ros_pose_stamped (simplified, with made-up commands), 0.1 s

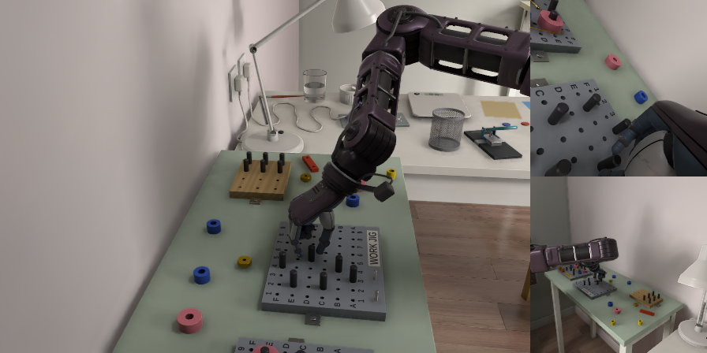R 476 -14 38, 0 0 -100, 91 42 0, 11, tips 13 23 105, 13 55 105, 5 38 61, -8 34 55, -18 33 49. Base. Camera 403 672 538, 18 -87 -47, -98 -19 -3
pose: {position: {x: 0.4760, y: -0.0135, z: 0.0383}, orientation: {x: -0.539, y: -0.842, z: 0.000, w: 0.000}}
gripper: {position: 0.0106}
thumb: {thumb_x: 0.0132, thumb_y: 0.0234, thumb_z: 0.1046}
index: {index_x: 0.0126, index_y: 0.0554, index_z: 0.1053}
middle: {middle_x: 0.0053, middle_y: 0.0377, middle_z: 0.0606}
ring: {ring_x: -0.0084, ring_y: 0.0337, ring_z: 0.0550}
little: {little_x: -0.0185, little_y: 0.0335, little_z: 0.0487}
base: {forward: 0.0000, left: 0.0000, turn_left: 0.000}

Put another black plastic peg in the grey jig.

pose: {position: {x: 0.4767, y: -0.0134, z: 0.0468}, orientation: {x: -0.539, y: -0.842, z: 0.001, w: 0.000}}
gripper: {position: 0.0100}
thumb: {thumb_x: 0.0135, thumb_y: 0.0231, thumb_z: 0.1046}
index: {index_x: 0.0132, index_y: 0.0548, index_z: 0.1050}
middle: {middle_x: 0.0053, middle_y: 0.0367, middle_z: 0.0615}
ring: {ring_x: -0.0084, ring_y: 0.0338, ring_z: 0.0550}
little: {little_x: -0.0174, little_y: 0.0335, little_z: 0.0497}
base: {forward: -0.0001, left: -0.0001, turn_left: 0.000}
